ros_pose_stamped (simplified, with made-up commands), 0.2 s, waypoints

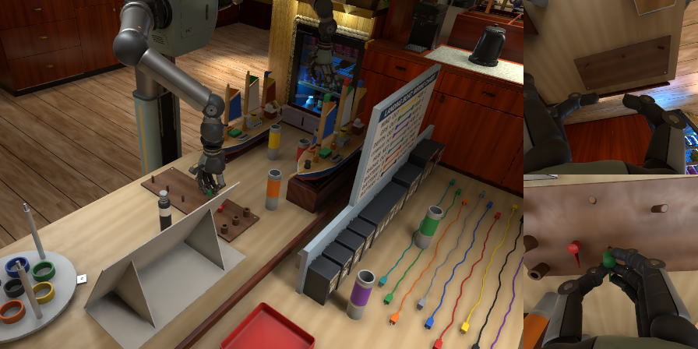R 528 -422 881, 0 0 -100, -99 10 0, 0, tips 0 -11 144, 23 11 146, 0 6 146, -23 5 147. L 581 291 1070, 0 0 -100, -91 43 0, 32, tips 0 26 129, 23 -103 129, 0 -24 131, -23 -103 129. Base. Camera 1187 -1313 1726, -38 72 -57, 86 51 7
right_pose: {position: {x: 0.5281, y: -0.4220, z: 0.8809}, orientation: {x: 0.671, y: -0.742, z: -0.001, w: 0.000}}
right_gripper: {position: 0.0000}
right_thumb: {thumb_x: 0.0000, thumb_y: -0.0106, thumb_z: 0.1443}
right_index: {index_x: 0.0230, index_y: 0.0108, index_z: 0.1465}
right_middle: {middle_x: 0.0000, middle_y: 0.0063, middle_z: 0.1458}
right_ring: {ring_x: -0.0230, ring_y: 0.0051, ring_z: 0.1466}
left_pose: {position: {x: 0.5814, y: 0.2912, z: 1.0700}, orientation: {x: 0.536, y: -0.844, z: 0.001, w: 0.001}}
left_gripper: {position: 0.0318}
left_thumb: {thumb_x: 0.0000, thumb_y: 0.0256, thumb_z: 0.1292}
left_index: {index_x: 0.0230, index_y: -0.1026, index_z: 0.1289}
left_middle: {middle_x: 0.0000, middle_y: -0.0239, middle_z: 0.1307}
left_ring: {ring_x: -0.0230, ring_y: -0.1026, ring_z: 0.1292}
base: {forward: 0.0000, left: 0.0000, turn_left: 0.000}

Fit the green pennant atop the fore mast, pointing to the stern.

right_pose: {position: {x: 0.5282, y: -0.4151, z: 0.8947}, orientation: {x: 0.671, y: -0.742, z: 0.000, w: 0.000}}
right_thumb: {thumb_x: 0.0000, thumb_y: -0.0040, thumb_z: 0.1411}
right_index: {index_x: 0.0230, index_y: 0.0061, index_z: 0.1449}
right_middle: {middle_x: 0.0000, middle_y: 0.0028, middle_z: 0.1442}
right_ring: {ring_x: -0.0230, ring_y: 0.0016, ring_z: 0.1453}
left_pose: {position: {x: 0.5811, y: 0.2913, z: 1.0701}, orientation: {x: 0.536, y: -0.844, z: 0.002, w: 0.001}}
left_gripper: {position: 0.0319}
left_thumb: {thumb_x: 0.0000, thumb_y: 0.0259, thumb_z: 0.1295}
left_middle: {middle_x: 0.0000, middle_y: -0.0238, middle_z: 0.1305}
left_ring: {ring_x: -0.0230, ring_y: -0.1027, ring_z: 0.1294}
base: {forward: -0.0001, left: -0.0001, turn_left: 0.000}
